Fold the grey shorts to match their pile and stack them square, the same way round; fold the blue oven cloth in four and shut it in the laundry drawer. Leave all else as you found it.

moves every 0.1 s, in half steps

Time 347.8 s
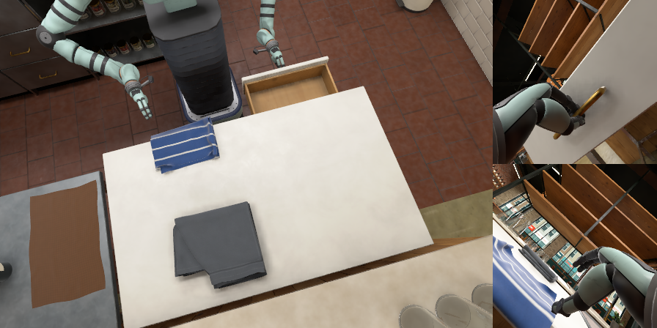C573 R394751379536558427526419448066t513500604i518579605m503579605e309710441 L532797459534561429474579555000t512465603i517460603m505457603e515736553

L495492514
hold
hold
hold
L495492507498498499500
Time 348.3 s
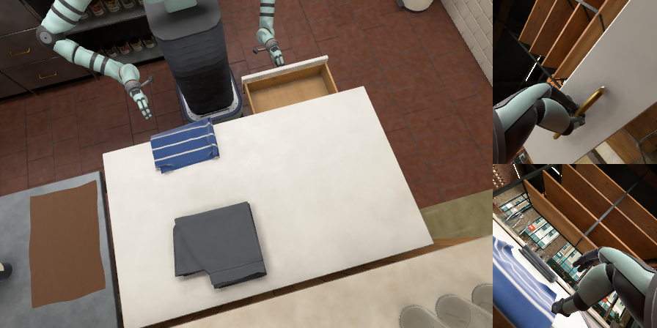C573 R394752379536558427526419448066t513500604i518579605m503579605e309710441 L532797460534561428474579555000t512465603i517460603m505457603e515736554

L495492511
L495492514
L494492515
L494492515
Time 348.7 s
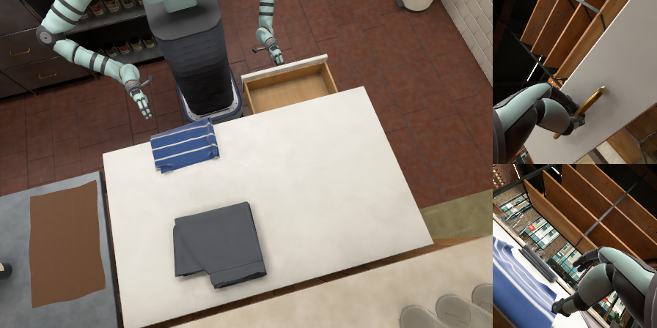C573 R394752379536558427526419448066t513500604i518579605m503579605e309710441 L532797462535560428473580554000t512465603i517460603m505457603e514736555

L493492517503500499500
L493492517
L494492515500498500500
L494492515
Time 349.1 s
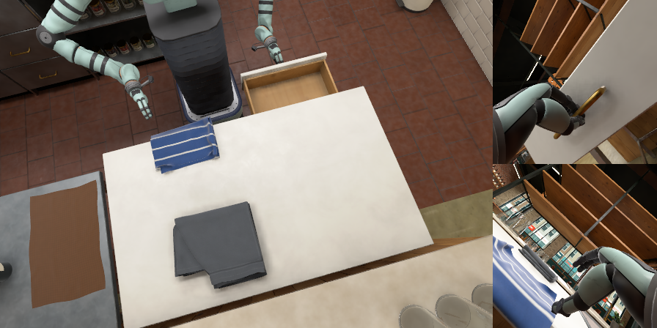C573 R394751379536558427526419448066t513500604i518579605m503579605e309710441 L531797464535561429473579555000t512465603i517460603m505457603e514735557

L494492515
L494490515
L494490515
L494492515
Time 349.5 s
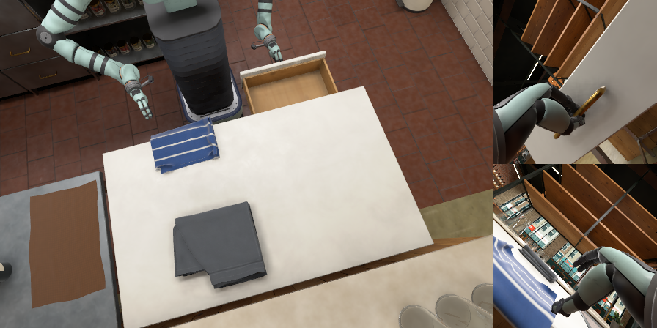C573 R394752379536558427526419448066t513500604i518579605m503579605e309710441 L530797466535561429473579555000t512465603i517460603m505457603e513734558

L494492515
L494490515
L494490515
L494490515500498500500
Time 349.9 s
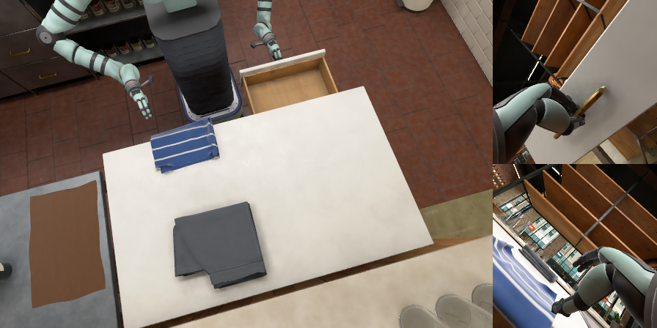C573 R394752379536558427526419448066t513500604i518579605m503579605e309710441 L530797469535561429473579555000t512465603i517460603m505457603e513733559

L493490517
L493490517
L494490515
L494490515
